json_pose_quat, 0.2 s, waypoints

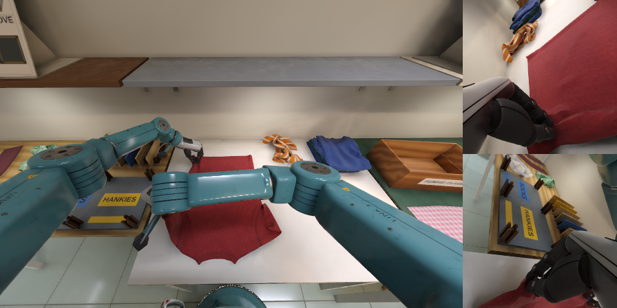R 356 199 895, 0 0 -100, 61 79 0, 0, tips 15 41 124, 23 52 126, 5 40 122. L 634 162 809, 2 0 -100, -32 95 0, 0, tips 16 -39 125, 22 -51 126, 6 -49 125. Base. Head 0 46. Camera 159 0 1339, 70 0 -72, 0 -100 0
{"right": {"position": [0.356, 0.199, 0.895], "rotation": [0.000, 0.325, 0.946, 0.000], "gripper": 0.000, "thumb": [0.015, 0.041, 0.124], "index": [0.023, 0.052, 0.126], "middle": [0.005, 0.040, 0.122]}, "left": {"position": [0.634, 0.162, 0.809], "rotation": [0.010, -0.161, 0.987, 0.000], "gripper": 0.000, "thumb": [0.016, -0.039, 0.125], "index": [0.022, -0.051, 0.126], "middle": [0.006, -0.049, 0.125]}, "base": [0.000, 0.000, 0.000], "head": [-0.001, 0.799]}

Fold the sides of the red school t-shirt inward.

{"right": {"position": [0.356, 0.168, 0.914], "rotation": [-0.002, 0.323, 0.947, 0.000], "gripper": 0.001, "thumb": [0.019, 0.071, 0.109], "index": [0.018, 0.029, 0.115], "middle": [0.005, 0.036, 0.120]}, "left": {"position": [0.632, 0.152, 0.817], "rotation": [0.031, -0.168, 0.985, 0.004], "thumb": [0.019, -0.074, 0.108], "index": [0.018, -0.028, 0.114], "middle": [0.005, -0.038, 0.119]}, "head": [-0.001, 0.796]}
